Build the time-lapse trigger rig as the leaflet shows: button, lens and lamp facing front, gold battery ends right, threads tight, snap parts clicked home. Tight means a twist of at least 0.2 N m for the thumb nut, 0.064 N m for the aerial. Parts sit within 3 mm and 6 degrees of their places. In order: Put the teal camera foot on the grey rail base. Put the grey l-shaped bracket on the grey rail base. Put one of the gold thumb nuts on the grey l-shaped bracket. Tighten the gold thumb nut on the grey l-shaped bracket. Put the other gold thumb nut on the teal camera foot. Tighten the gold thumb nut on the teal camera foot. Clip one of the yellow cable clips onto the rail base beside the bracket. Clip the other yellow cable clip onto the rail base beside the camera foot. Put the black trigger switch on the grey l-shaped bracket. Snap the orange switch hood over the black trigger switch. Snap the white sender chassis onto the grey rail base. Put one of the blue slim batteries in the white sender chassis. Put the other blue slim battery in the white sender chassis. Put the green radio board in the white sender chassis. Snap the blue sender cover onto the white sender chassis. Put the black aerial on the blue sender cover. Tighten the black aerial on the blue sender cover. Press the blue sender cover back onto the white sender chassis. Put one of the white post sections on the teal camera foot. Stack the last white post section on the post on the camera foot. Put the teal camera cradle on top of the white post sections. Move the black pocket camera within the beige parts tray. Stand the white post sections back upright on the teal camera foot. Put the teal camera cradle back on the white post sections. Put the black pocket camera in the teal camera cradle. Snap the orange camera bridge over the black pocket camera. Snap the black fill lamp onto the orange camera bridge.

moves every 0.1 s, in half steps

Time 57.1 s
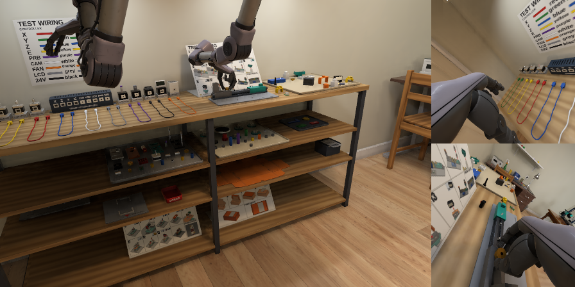C523 R509584624500600501600500506020t514529624i522564625m505563626r488542557l472539553e517530549 L363528524475597496597525493096t515512623i526395624m505394625r484394622l460398603e416532457

Rl500500502
Rm500497499l500499501
R499500502500494500500t501501500i500499500m500499500r500500499l500500499
R499498502500486500500t500499500i500501500m500501500
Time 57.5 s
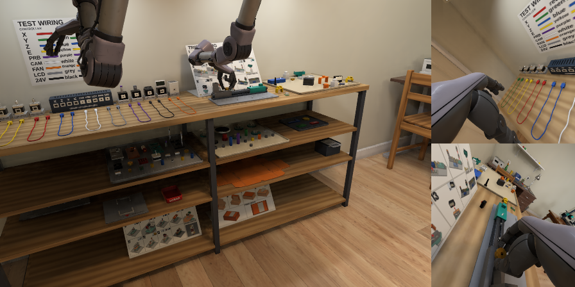C523 R509584625500600500600500509021t514528624i522564625m505564626r488542558l472539553e517530548 L363528524475597496597525493096t515512623i526395624m505394625r484394622l460398603e416532457

R497494501499466502500
R497492501499446502500t500499500i500501500m500501500
R498496499500418500500t500498500i500501500m500500499
R499500497502396501500t500496500i500503500m500502499
